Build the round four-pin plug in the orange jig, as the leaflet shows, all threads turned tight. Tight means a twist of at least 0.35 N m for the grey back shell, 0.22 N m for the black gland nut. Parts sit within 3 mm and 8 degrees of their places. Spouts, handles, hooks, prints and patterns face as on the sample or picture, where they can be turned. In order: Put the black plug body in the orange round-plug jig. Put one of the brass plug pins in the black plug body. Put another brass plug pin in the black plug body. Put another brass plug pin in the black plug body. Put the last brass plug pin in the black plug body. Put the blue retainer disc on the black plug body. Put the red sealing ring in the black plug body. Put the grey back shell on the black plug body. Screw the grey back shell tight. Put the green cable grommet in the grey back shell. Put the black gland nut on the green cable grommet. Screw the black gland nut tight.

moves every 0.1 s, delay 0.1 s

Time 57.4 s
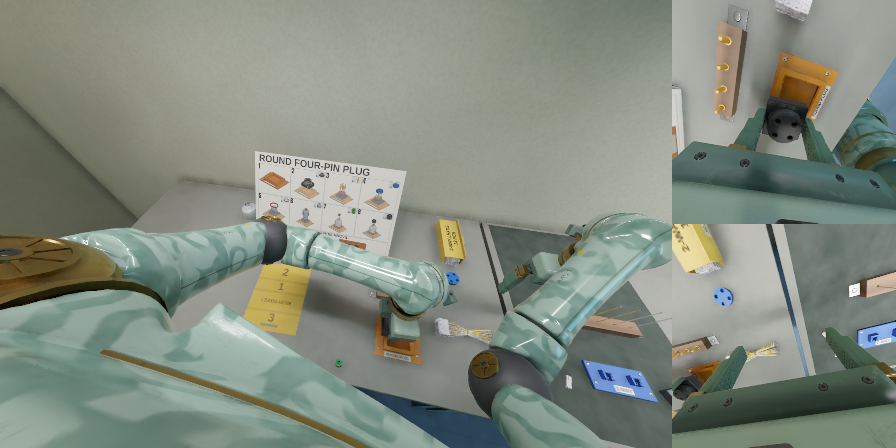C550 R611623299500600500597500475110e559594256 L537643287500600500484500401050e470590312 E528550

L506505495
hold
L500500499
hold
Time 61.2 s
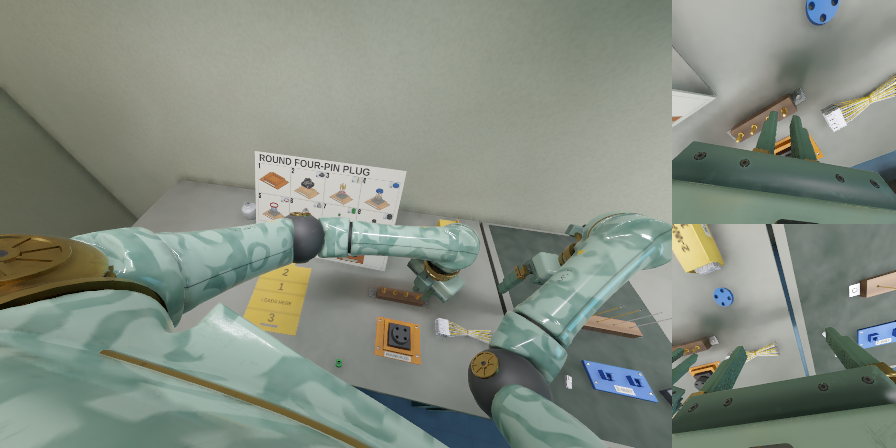C550 R611623299500600500597500475110e559594256 L556641309500600500555500417018e483583312 E528550

hold
hold
hold
L500499499
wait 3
L500507499
L501514499
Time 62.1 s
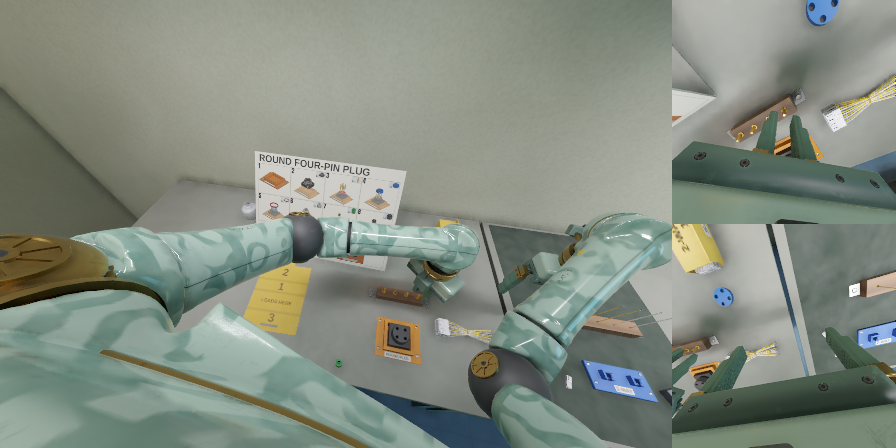C550 R611623299500600500597500475110e559594256 L556641309500600500555500417018e483583312 E528550

L500516500
L500513500
L499507500
L500502499500500500500
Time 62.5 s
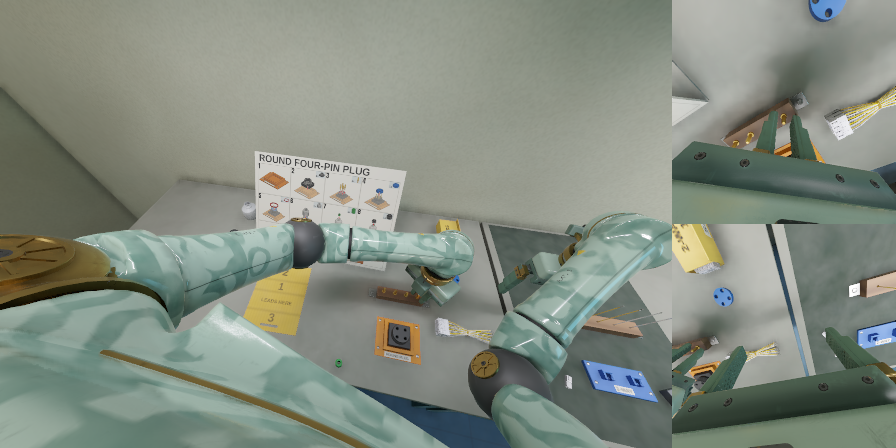C550 R611623299500600500597500475110e559594256 L556647309500600500555500417018e483585309 E528550

hold
L500500500
L500500500500500500482
hold
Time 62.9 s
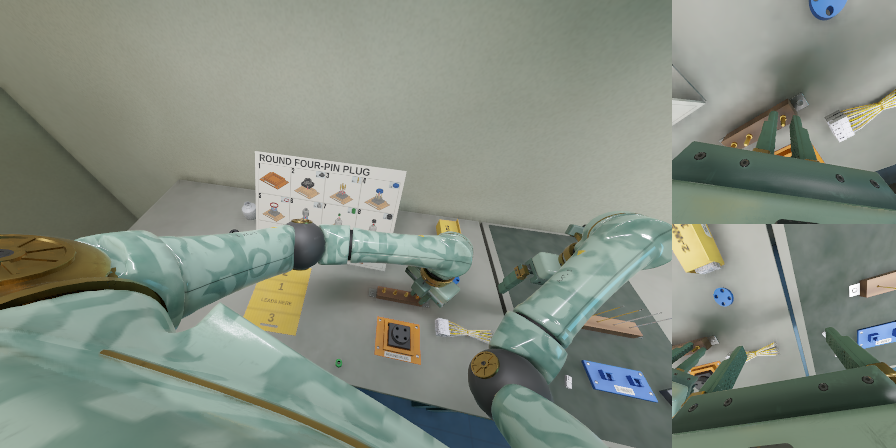C550 R611623299500600500597500475110e559594256 L556647309500600500555500417018e484586309 E528550

hold
hold
L499497500
L499489500
